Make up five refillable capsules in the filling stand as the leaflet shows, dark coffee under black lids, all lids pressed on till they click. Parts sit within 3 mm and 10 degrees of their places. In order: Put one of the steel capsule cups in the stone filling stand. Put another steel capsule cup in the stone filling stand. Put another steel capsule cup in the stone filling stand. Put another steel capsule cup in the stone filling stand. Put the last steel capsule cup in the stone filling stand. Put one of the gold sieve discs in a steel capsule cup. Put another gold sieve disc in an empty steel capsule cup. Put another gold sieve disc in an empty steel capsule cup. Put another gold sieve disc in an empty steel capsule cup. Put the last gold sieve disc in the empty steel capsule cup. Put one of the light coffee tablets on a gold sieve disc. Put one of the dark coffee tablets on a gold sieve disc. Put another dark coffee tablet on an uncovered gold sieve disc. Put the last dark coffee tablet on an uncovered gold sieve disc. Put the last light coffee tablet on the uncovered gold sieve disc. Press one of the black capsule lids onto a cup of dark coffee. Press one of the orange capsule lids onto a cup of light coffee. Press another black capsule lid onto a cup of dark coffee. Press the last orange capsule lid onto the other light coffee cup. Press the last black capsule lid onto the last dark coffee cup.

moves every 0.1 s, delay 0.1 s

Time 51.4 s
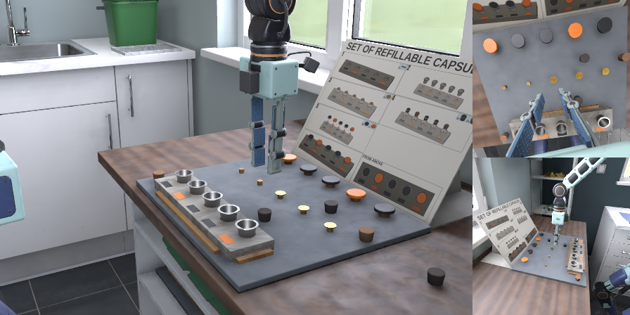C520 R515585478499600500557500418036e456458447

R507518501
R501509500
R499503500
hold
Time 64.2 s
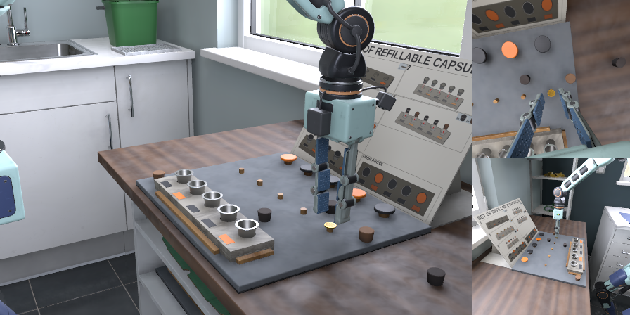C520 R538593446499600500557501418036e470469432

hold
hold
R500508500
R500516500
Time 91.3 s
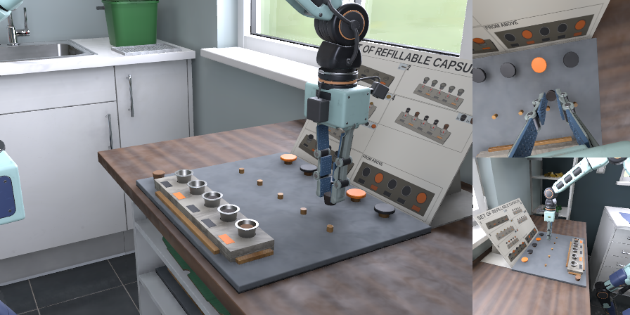C520 R540590464500600500557500418023e470471441

R465472515
R458485518
R454494519
R453499519
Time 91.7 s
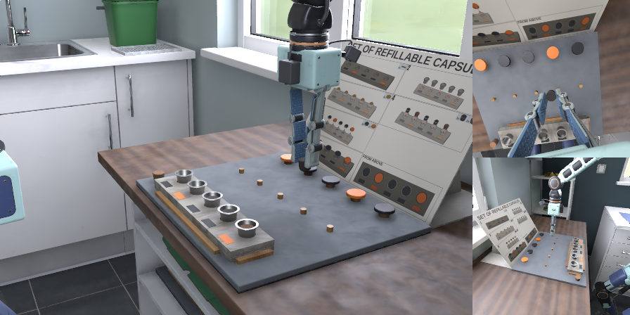C520 R527578470501600500557500418023e458459442

R453501520
R453501520
R453501520
R453502520
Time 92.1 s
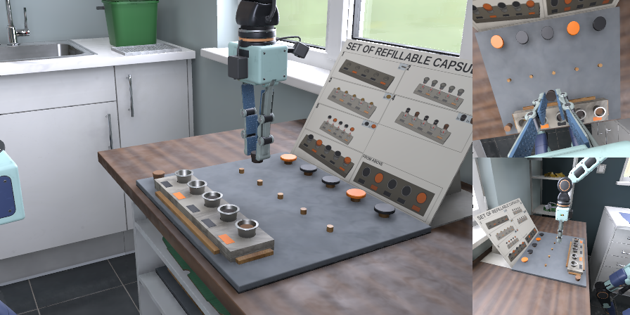C520 R506578478501600500557499418023e447451445

R453504520
R455506519
R459507517
R468506513
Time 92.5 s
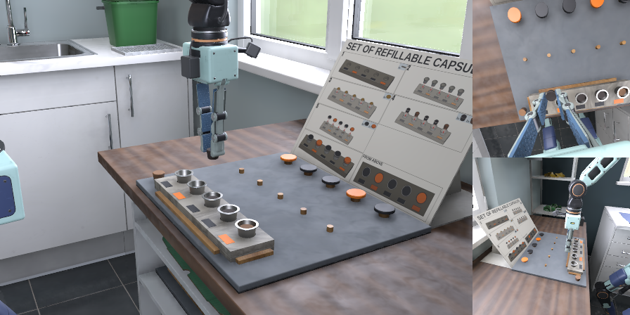C520 R486579486501600500557499418023e437446447

R480504509
R491502504
hold
hold
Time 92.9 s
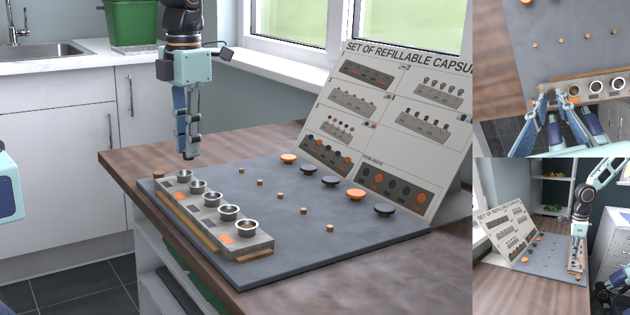C520 R476581491500600500557499418023e434445449

hold
R497506498
R494513496
R495515496
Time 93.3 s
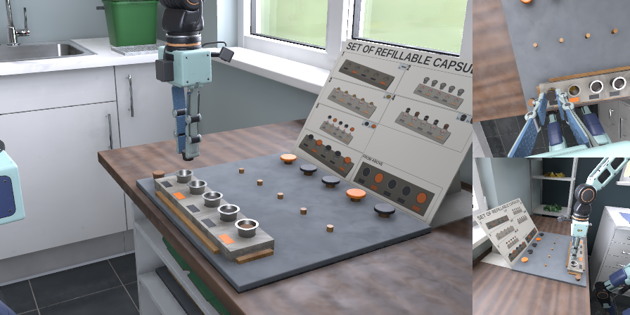C520 R476582490500600500557500418023e434445449

R497513498
R499511499
R500508499
R500505500
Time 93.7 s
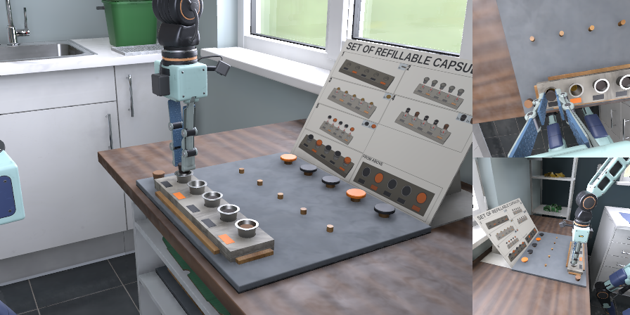C520 R474588489500600500557500418023e436447451

R500503500
R500502500
R500501500500500500513
hold
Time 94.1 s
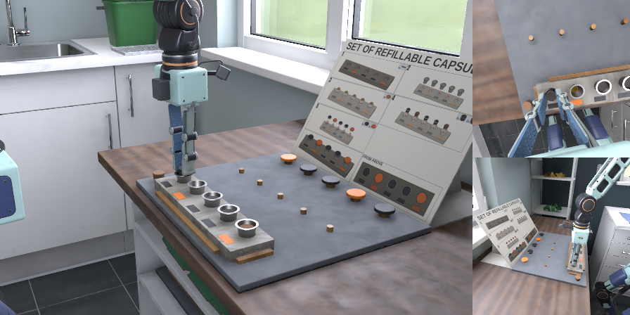C520 R474589489500600500557500418023e437448452

hold
hold
hold
hold
R500495500500499500500
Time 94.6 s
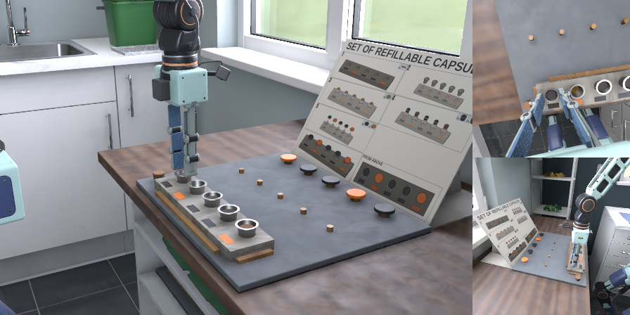C520 R474589489500600500557500418036e437448452

R499491500500497500504
R498489501500492500500
R496489503500487500500
R495491505500484500500
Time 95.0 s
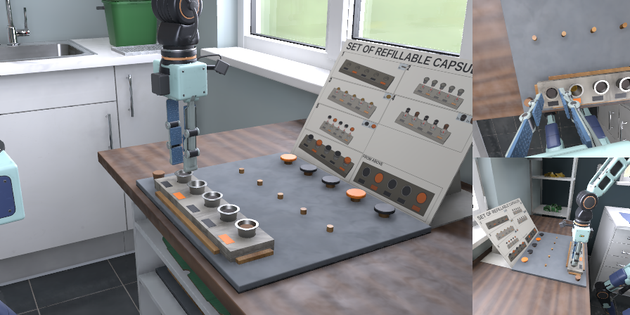C520 R474586489500600500562500422040e436447450

R492494507500483500500
R491496508500483500500
R490497508500483500500
R490498508500483500500
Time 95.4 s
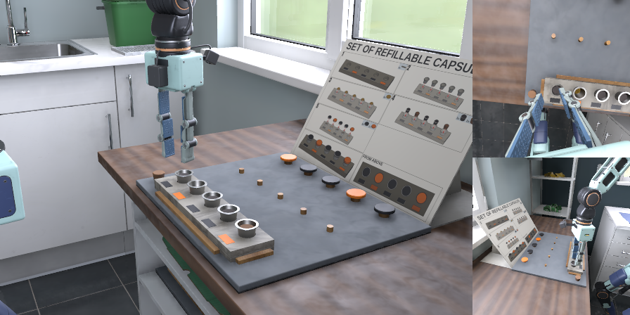C520 R471583492500600500580500440040e434445449

R490499509500483500500
R490500509500483500500
R491501508500483500500
R491502509500482500500
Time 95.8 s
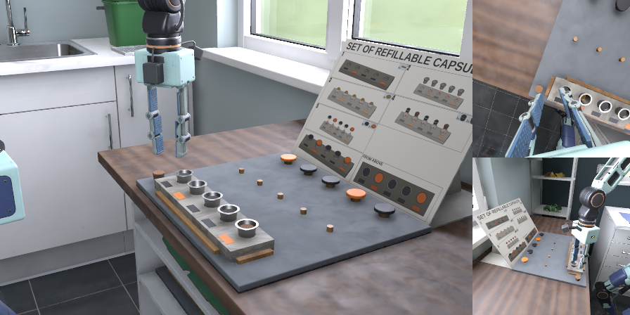C520 R466583496500600500593500462040e433445449

R491504509500483500500
R491506508500483500500
R492507506500483500500
R493509505500483501500
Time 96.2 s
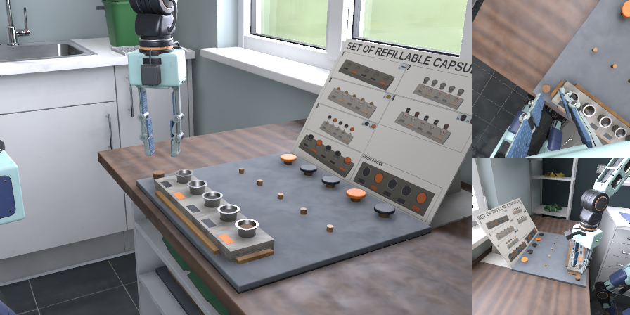C520 R462584499501600500599499488040e434446451

R495511504500483501500
R497512504500484500500
R499511502500485500500
R499508501500488500500
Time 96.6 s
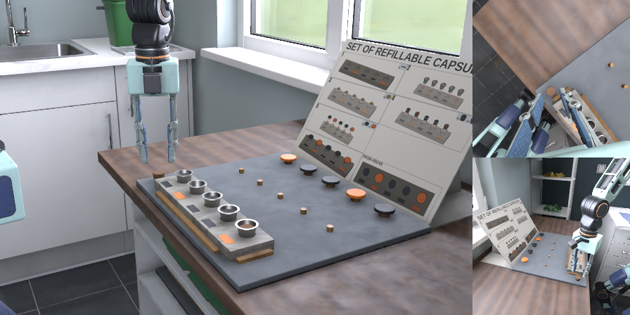C520 R460589501500600500599500513040e437448453

R500505500500493500500
R500502500
hold
hold
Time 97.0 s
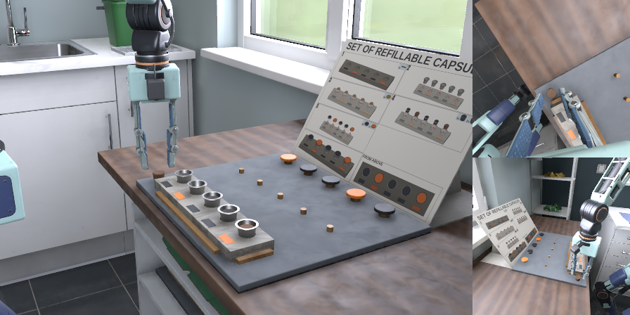C520 R460591502500600500597500526040e439450454

R500509499
R501516499
R500513499
R500505500
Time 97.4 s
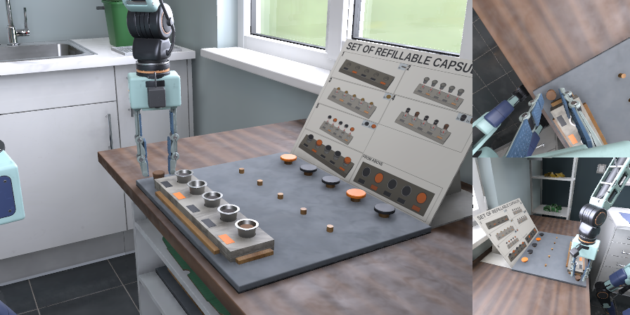C520 R460596501500600500597500525040e441452456

hold
hold
R500500500500499500483
hold
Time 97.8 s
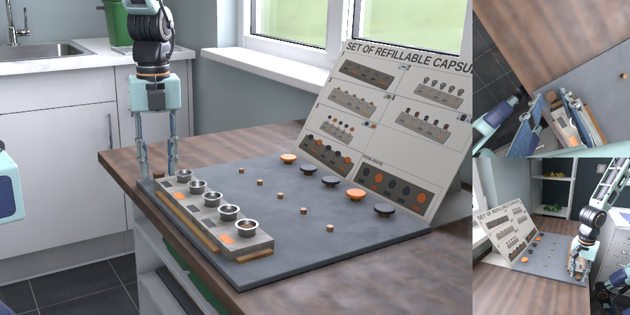C520 R460596501500600500597500526040e441452457

hold
hold
hold
hold
R500495500
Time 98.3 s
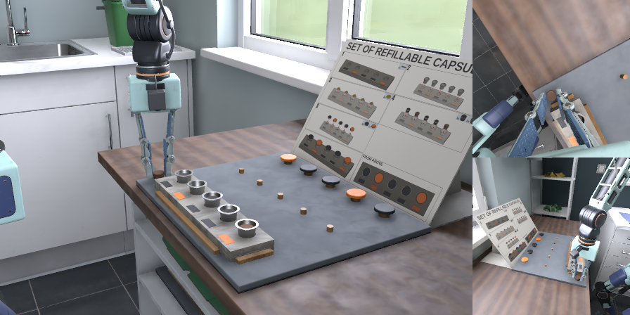C520 R460596501500600500596500526024e441452457

R500488500500502500500
R501481499500507500500
R502475498500512500500
R503473496500515500500
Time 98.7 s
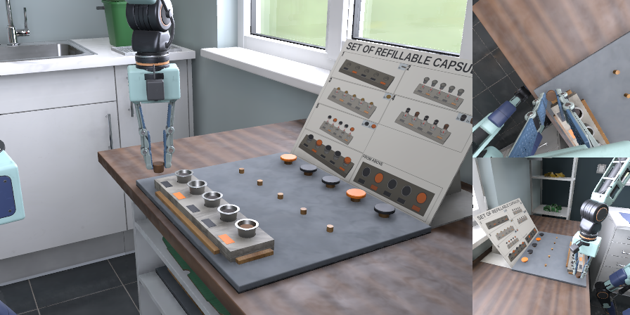C520 R460590501500600500598500519024e439450454

R506474494500517500500
R510479490500517500500
R514484486500517500500
R517490482500517500500
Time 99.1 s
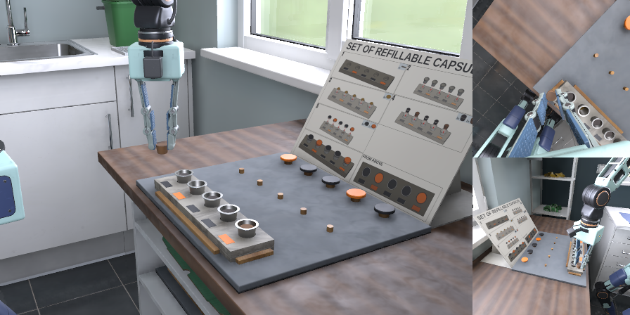C520 R463579497500600500600500494024e433444448

R519495481500516500500
R519500480500517500500
R519502480500517500500
R519503479500517500500
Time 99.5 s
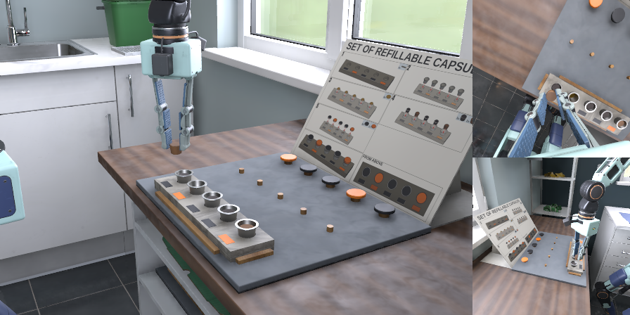C520 R472578489500600500595500469024e432443444

R520504480500516500500
R519506481500516500500
R517506483500515500500
R512505487499511500500
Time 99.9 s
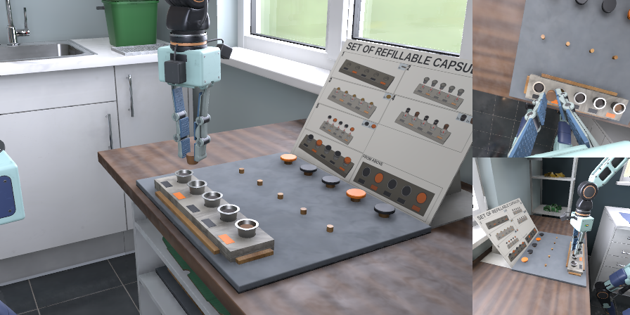C520 R480580481500600500584500446024e435444442

R508503492499507500500
hold
R501500499
hold
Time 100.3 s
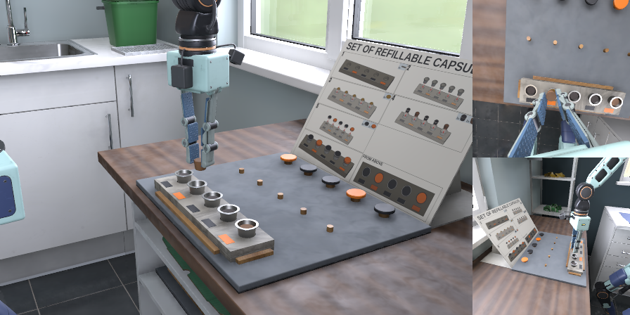C520 R483581478500600500579500439024e437445442

hold
R497507497
R495513494
R496515494
R498512497
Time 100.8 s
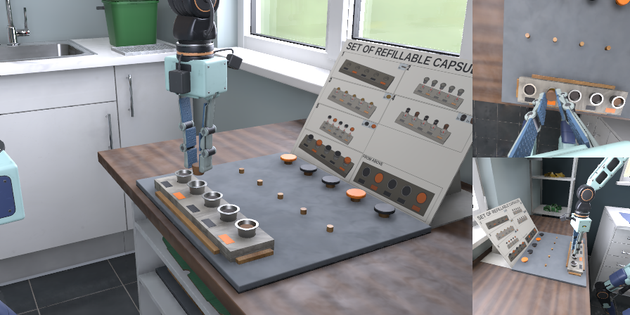C520 R482584476500600500579500439024e438445442

R499510499
R499509499
R500506500
R500503500
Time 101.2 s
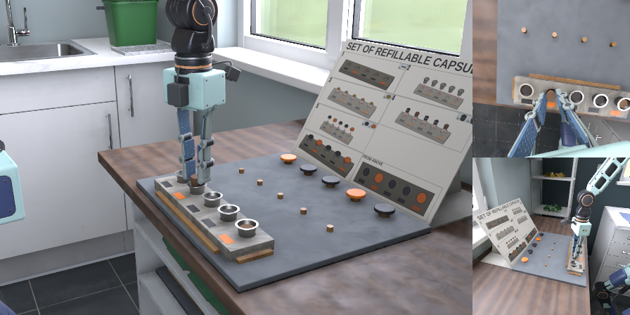C520 R481589475500600500579500439024e441447444

hold
R500500500500500500512
R500500500
hold
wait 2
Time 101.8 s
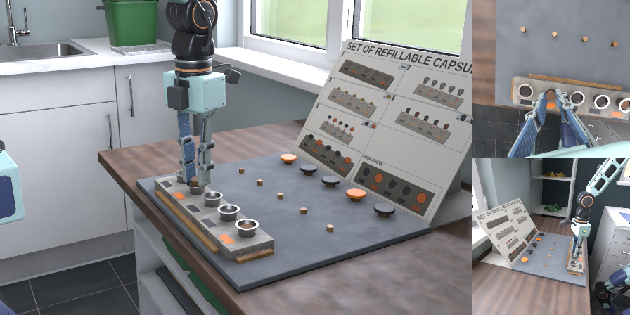C520 R481589475500600500579500439024e441447444

hold
hold
hold
hold
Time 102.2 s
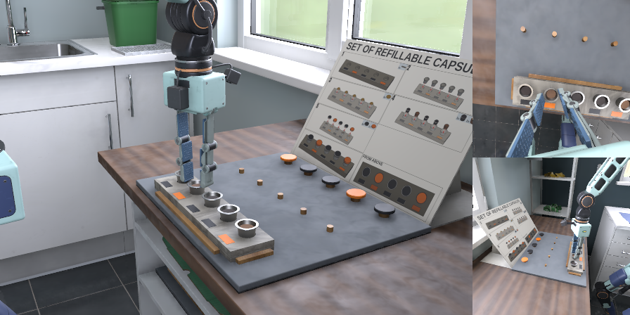C520 R481589475500600500579500439036e441447444

hold
R501493500
R504487502500500500516
R517483511500501500500e501500495
R532483520e511507501
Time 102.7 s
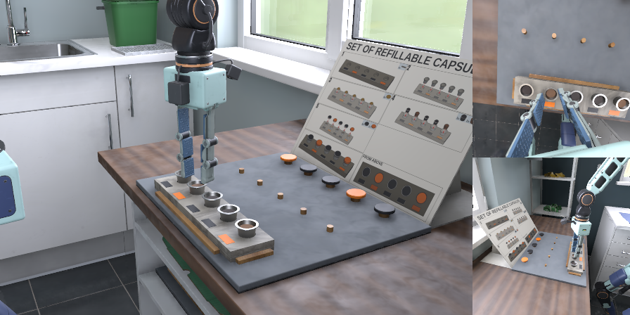C520 R482587476500600500579500439037e440446443

R542490525500501500500
R545496527
R546500527
R546500527501501499500
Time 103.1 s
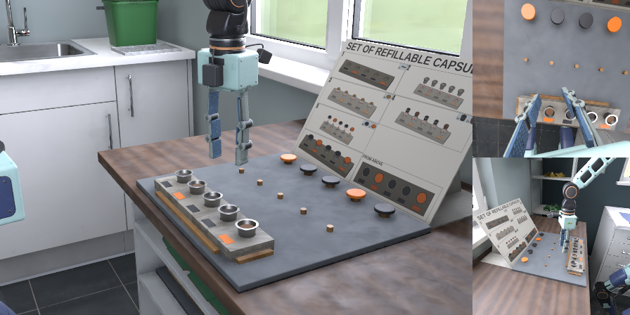C520 R498582486500600500578500438052e447452446

R546500527
R545500527500501499500
R545501528
R544504527501501499500
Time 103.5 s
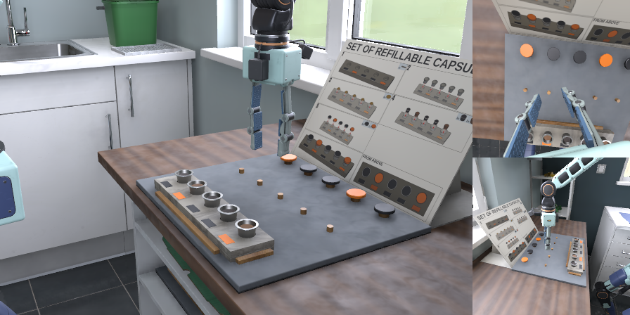C520 R518582498499600500578500437052e459464453

R540513523501501499500
R533523519
R520524512
R508518505
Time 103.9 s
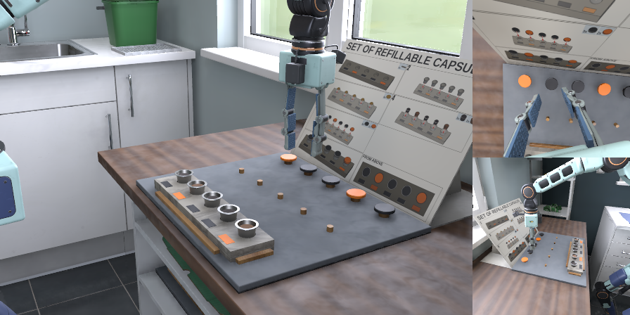C520 R535587508499600499577501436052e470483461

R502509501
hold
hold
hold
